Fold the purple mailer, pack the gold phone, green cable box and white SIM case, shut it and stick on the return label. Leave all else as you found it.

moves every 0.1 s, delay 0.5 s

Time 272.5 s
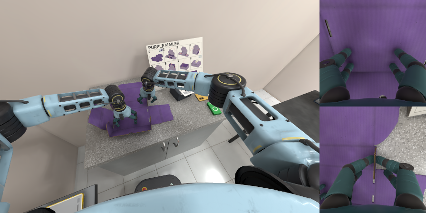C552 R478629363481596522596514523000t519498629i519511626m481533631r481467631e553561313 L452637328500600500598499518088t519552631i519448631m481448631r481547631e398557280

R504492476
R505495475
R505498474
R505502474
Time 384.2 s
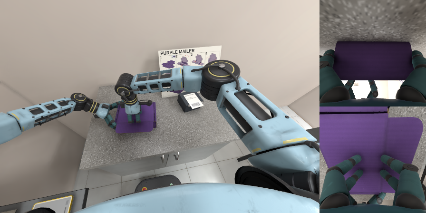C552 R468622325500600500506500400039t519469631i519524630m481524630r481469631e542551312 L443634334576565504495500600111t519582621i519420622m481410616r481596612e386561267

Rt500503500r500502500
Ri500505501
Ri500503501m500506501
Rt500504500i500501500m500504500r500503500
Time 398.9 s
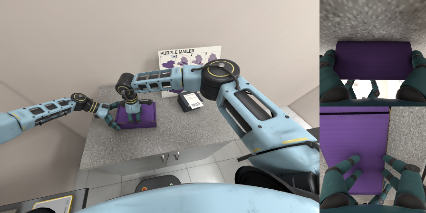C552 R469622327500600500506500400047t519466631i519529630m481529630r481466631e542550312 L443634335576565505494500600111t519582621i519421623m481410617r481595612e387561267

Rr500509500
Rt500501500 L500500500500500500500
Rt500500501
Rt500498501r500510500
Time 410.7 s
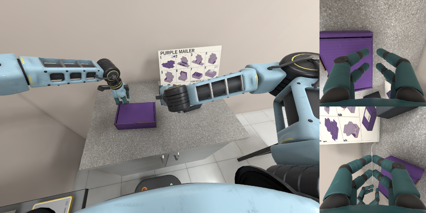C552 R502596341489568572511573433000t519492630i519504630m481505630r481493630e583543307 L450614349498598521494479598014t519515631i519485631m481485631r481515631e408530281

R494499497
hold
hold
hold
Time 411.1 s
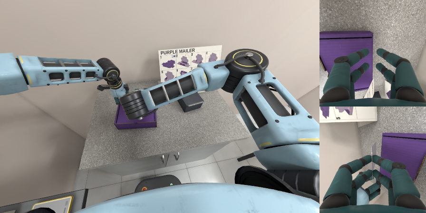C552 R477597335495568573505573432000t519492630i519504630m481505630r481493630e553545312 L450613349499598521494479598014t519515631i519485631m481485631r481515631e408530281

R500512499
R501524497
R501530494
R502530490
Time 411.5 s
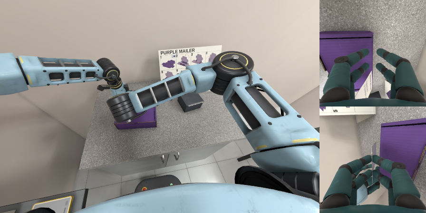C552 R471597334495568573504573432000t519492630i519504630m481505630r481493630e547545312 L450613349499598521494479598014t519515631i519485631m481485631r481515631e408530281

R502527486500501500500
R502525484
R502525484
R502525486 L503500499
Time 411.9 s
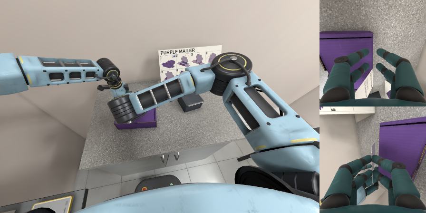C552 R471600334495568573504573432000t519492630i519504630m481505630r481493630e547547312 L450613349499598521494479598014t519515631i519485631m481485631r481515631e408530281

R501524489e493510498 L517502500
R501523492 L533504500
R502519494 L547506501500501500500
R502515495 L553508501
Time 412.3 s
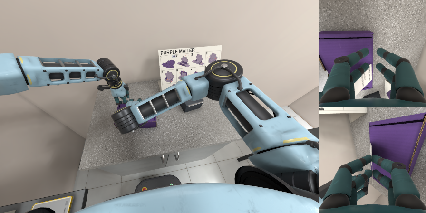C552 R471609331496568573504573432000t519492630i519504630m481505630r481493630e544552311 L450613349499598521494479598014t519515631i519485631m481485631r481515631e408530281

Ri500493497r500511495 L546513499
R501504498 L533517497
R501501498 L518518495
L508516495
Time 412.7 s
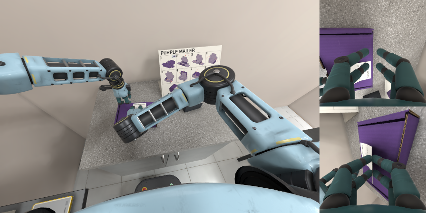C552 R472617327496568573504573432000t519492630i519504630m481505630r481493630e542555311 L454614350499598520494479598014t519515631i519485631m481485631r481515631e411530283

L503514496
L501512497
L501511498
hold
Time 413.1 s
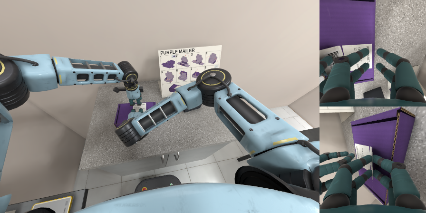C552 R472621326496568573503573432000t519492630i519505630m481505630r481493630e541557310 L467617350498598520494480598014t519515631i519485631m481485631r481515631e420533288

Li500495503m500495503
Li500494503m500494503
Li500492504m500492504
Li500491504m500491504
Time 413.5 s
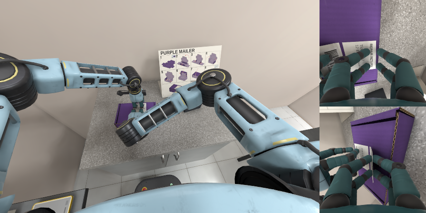C552 R472621327496568573504573432000t519492630i519505630m481505630r481493630e542558311 L470621349499598520494479598011t519515631i519488630m481488630r481515631e422535289

Rt500504498i500494497m500494497r500508496 Li500490505m500490505
Rt500501499i500498499m500498499r500503499 L501511501i500490505m500490505
R500498499t500499500i500501500m500501500r500499500 L501512501i500489505m500489505
R501497498t500497500i500503500m500503500r500497500 L501513501i500488505m500488505
R501496497t500496500i500504500m500504500r500495500 Li500487505m500487505
R501495496t500496500 Li500486505m500486505
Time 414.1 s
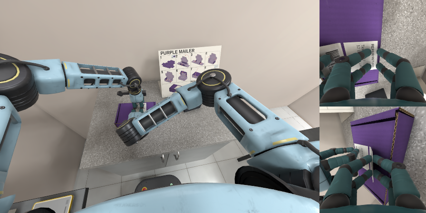C552 R472622327496568573504573432000t519492630i519505630m481505630r481493630e542558312 L470622349499598520494480598010t519515631i519489629m481489629r481515631e422535290

R501494495t500499500m500501499 Li500485505m500485505
R500494494500499500500m500500498 Li500484506m500484506
R500494493 Li500484506m500484506
R501494492m500498497 Li500483506m500483506
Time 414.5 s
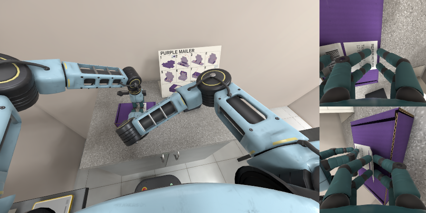C552 R472621327496568573503573432000t519491630i519507630m481507630r481492630e542558312 L470622350499598520494480598010t519515631i519489629m481489629r481515631e422535290

R501495491m500497497
R501495490m500496497 Li500483505m500483505
R501495489m500495496 Li500483505m500483505
R501495489
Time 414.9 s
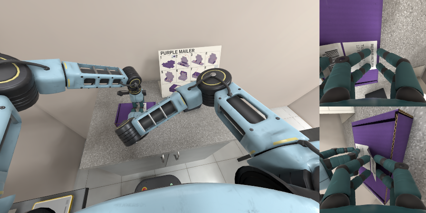C552 R472621327496568573503573432006t519488630i519510630m481512631r481488630e541557312 L470622349499598520494480598010t519515631i519489629m481489629r481515631e422535290

R500495489m500494496 Li500483505m500483505
R500501502500500500500m500494496 L500501500500500500500
L500501500i500485504
Rt500499500i500503500m500502500r500499500
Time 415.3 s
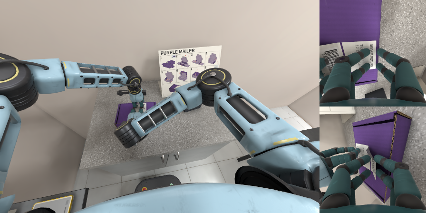C552 R472620325497568573504573432006t519488630i519510630m481514631r481488630e541557311 L470621349499598520494480598012t519515631i519487631m481487631r481515631e422535290

Rt500498501i500504501m500505503r500498501 Li500488502m500487502
Rt500497501m500506503 Lm500489502
R501499498i500503500 Li500491501m500491501
R501499497i500502500m500503501r500499500 Li500493501m500493501
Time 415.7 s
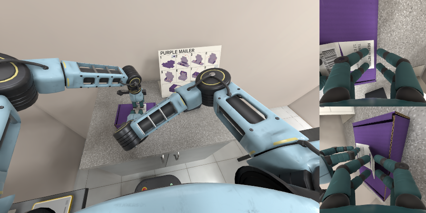C552 R472619323496568573504573432005t519488630i519510630m481510629r481488630e540557311 L470621349499598520494480598015t519515631i519484632m481484632r481515631e422535290

R501498495m500502501 L500504498i500495500m500494500
R501498493 Li500496500m500495500
R501498492 Li500497500m500496500
R501498492e496497499 Li500498500m500497500
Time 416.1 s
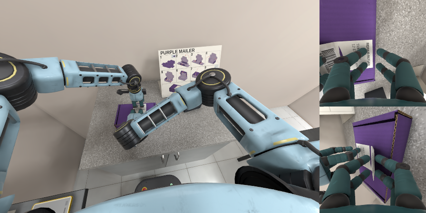C552 R472619323497568573504573432010t519487630i519513631m481512630r481486631e541557311 L470620349499598519494481598019t519515631i519480633m481480634r481515631e422534289

R501498493e495493499 Li500499500m500498500
R501499495 Li500500501m500499500
Li500501501m500500501
Li500502501m500501501
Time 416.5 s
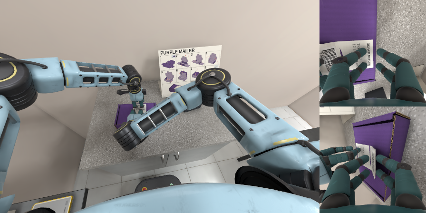C552 R472619323497568573504573432013t519486631i519515631m481515631r481486631e540557311 L470620349499598519494481598020t519515631i519479633m481480633r481515631e422534289

Li500502500m500501500
Li500502500m500502500
Li500503499m500502499
Lm500502499
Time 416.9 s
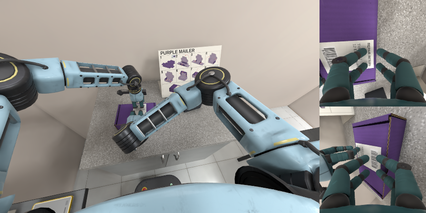C552 R473618320497568573504574432013t519486631i519515631m481515631r481485631e539556311 L471621349499598519494481598019t519515631i519480632m481481632r481515631e422535289

Li500503499m500503499
hold
Li500502500m500502500
hold
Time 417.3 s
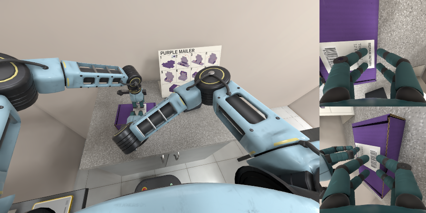C552 R473619320497568573504573432013t519486631i519515631m481515631r481485631e539555311 L471621349499598519494481598017t519515631i519482632m481482632r481515631e422535289

R501500500
hold
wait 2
R512493492495499500500t500491500i500509500m500509500r500491500 L500503498
R526487486490498500500t500481500i500518500m500518500r500482500 L500505496501499500500i500499500
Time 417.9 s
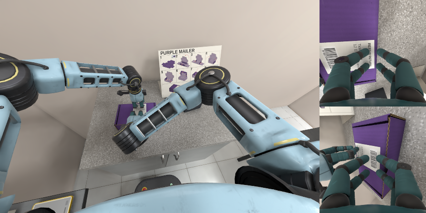C552 R473619320497568573504573432013t519486631i519515631m481515631r481485631e539555310 L471621349499598519494481598013t519515631i519486631m481486631r481515631e422535289

R542484491484498500500i500517500r500483500 L500507494
R553484502480499499500 L501509492502499501500m500498501
R559485511477500498500 L501509487i500495502m500496502
R562485515476500498500 L502508481i500493503m500494503
R563486516475500498500 L502507476i500490504m500490504
R563486516475500498500 L502507472i500487505m500487505
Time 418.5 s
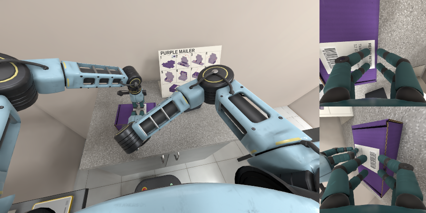C552 R476617319496571570504571429028t519477631i519521631m481522631r481479631e543554311 L471621348499598520494480598011t519515631i519488630m481487630r481515631e422535289

R560486515476500499500e566490474 L501506471i500484506m500484506
R555486514478501499500e555494474 L500506471i500482506m500482506
R538490510484501499500e537495481 L500506471i500481506m500480506
R521494505 L500507471i500480506m500479506
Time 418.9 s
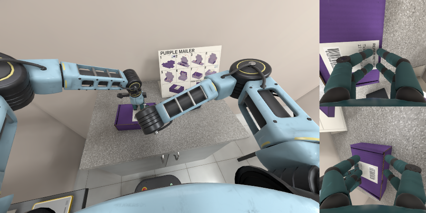C552 R493613320496585552506553415050t519467631i519533631m481533631r481468631e566550312 L471622346498598522493478597005t519515631i519494628m481494628r481515631e421533288

L500507470i500479506m500478506
L500508471i500478506m500478506
L499508478i500478506m500477506
R500499500500500500500 Li500477506m500477506
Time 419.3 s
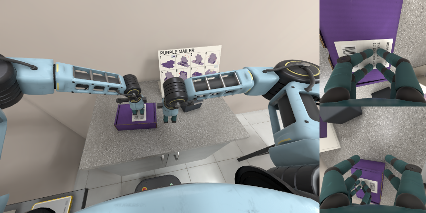C552 R512609324498596529507529404050t519466631i519533631m481533631r481467631e589547305 L471622338498597522493478597006t519515631i519493628m481494628r481515631e418530287

Li500476506m500476506
Li500476506m500475506
Li500475505m500475505
Li500474505m500474505
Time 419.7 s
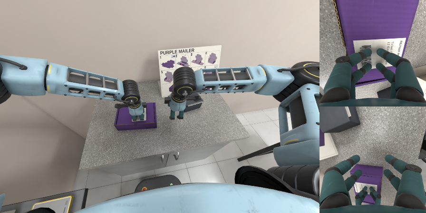C552 R517607326498598521507521402050t519466631i519533631m481533631r481467631e593547302 L472622330498597522493478597009t519515631i519490629m481490629r481515631e417527285

R499500499 Li500474505m500474505
Li500474505m500474505
R498500499 Li500474505m500474505
R498500499 Lm500473505
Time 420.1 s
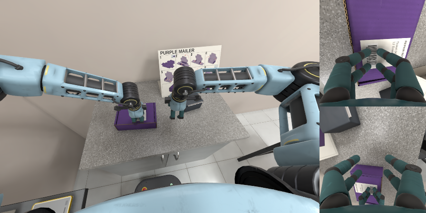C552 R517607326498598521507521402050t519466631i519533631m481533631r481467631e593547302 L472622327498598522493478597010t519515631i519489630m481489630r481515631e416527285

Li500473505
Lm500473504
Li500473504m500473504
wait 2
L498497496t500511500i500461500m500461500r500512500
L495485496t500518500i500452496m500453496r500518500
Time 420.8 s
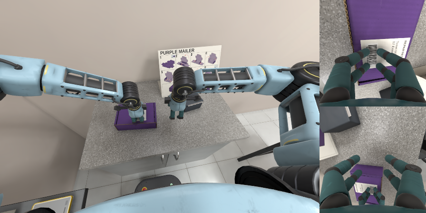C552 R517607326498598521507521402050t519467631i519533631m481533631r481467631e593547303 L472622327498598522493478597013t519515631i519486631m481486631r481515631e416526285

L481477495500500499500i500454494m500454494
L465473494501501498500i500475494m500477494
L450476491501501497500i500512501m500505500e448497467
L440481489500501497500i500525503m500523503e439511461
L434485488500501497500i500526503m500526503e436522455
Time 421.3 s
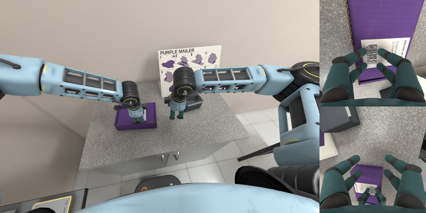C552 R517607326498598521507521402050t519466631i519533631m481533631r481467631e593547302 L472621327498598521494479598033t519521631i519472633m481470633r481520631e416526284

L432487488500501497500e438530449
L431488488500500497500i500508500m500510500e446529445
L432489488500500497500e455531444
L436489488e464529446
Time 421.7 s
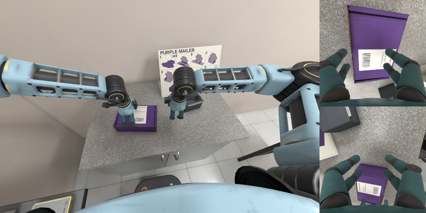C552 R517607325498598521507521402050t519466631i519533631m481533631r481467631e593547302 L461613325501598522494478597071t519533631i519445630m481443629r481533631e406523278

L442490489500501498500
L459493492m500501500
hold
hold
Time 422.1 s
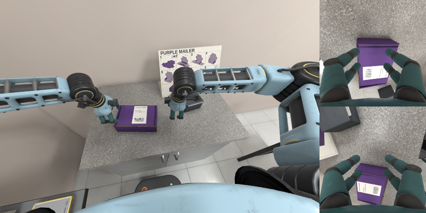C552 R517608326498598521507521402050t519467631i519533631m481533631r481467631e594547302 L441609322505597522494478597051t519533631i519466631m481465631r481533631e387531262

L498499499
hold
hold
hold
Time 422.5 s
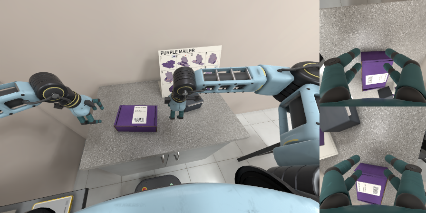C552 R517607326498598521507521402050t519466631i519533631m481533631r481467631e594547302 L424606319508597522494478597050t519533631i519467631m481466631r481533631e377539246

hold
hold
hold
hold
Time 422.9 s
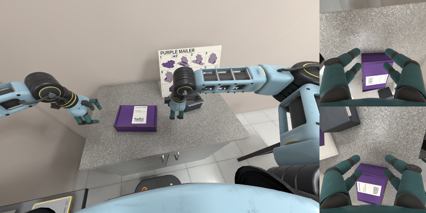C552 R517607326498598521507521402050t519466631i519533631m481533631r481467631e594547302 L422606319507597522494479597050t519533631i519467631m481467631r481533631e376540244

hold
hold
hold
hold
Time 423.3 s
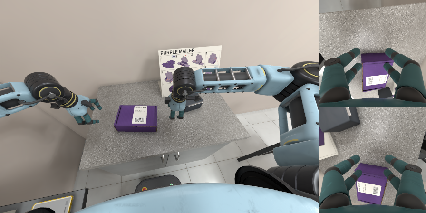C552 R517607326498598521507521402050t519466631i519533631m481533631r481467631e594547302 L422606319507597522494478597050t519533631i519467631m481467631r481533631e376540244

hold
hold
